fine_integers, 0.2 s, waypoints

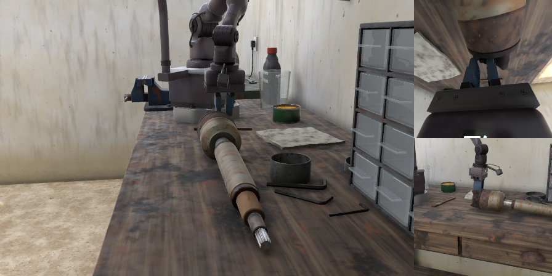R 222 -355 980, -6 5 -100, -85 -53 2, 17. Camera 626 -1290 1169, -42 87 -25, 90 43 -2
22224,-35457,98002,-27284,15155,1246,1715

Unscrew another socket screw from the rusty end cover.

22305,-35285,97773,-28684,15743,3054,15
